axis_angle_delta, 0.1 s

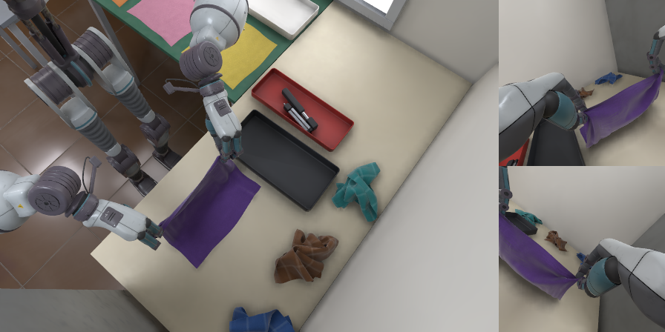R 507 -215 159, 31 5 -95, 93 18 31, 0, tips 21 54 151, 31 69 154, 5 66 153. L 508 71 164, 26 -30 -92, -93 18 -32, 0, tips 21 -51 152, 30 -67 154, 6 -62 154. Base. Camera 784 -165 1047, -22 27 -94, 78 63 0

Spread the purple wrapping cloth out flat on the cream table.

right position: -1.7 -0.1 -1.5; rotation: 0.06 0.48 0.87 2.3; thumb: 0.2 0.9 -0.3; index: -0.1 -0.9 -0.3; middle: 0.0 -0.1 -0.1
left position: -1.7 0.0 -1.4; rotation: 0.75 0.59 -0.30 1.7; thumb: 0.2 -1.4 -0.5; index: -0.2 1.1 -0.4; middle: 0.0 0.4 -0.2
base: 0.0 0.0 0.0
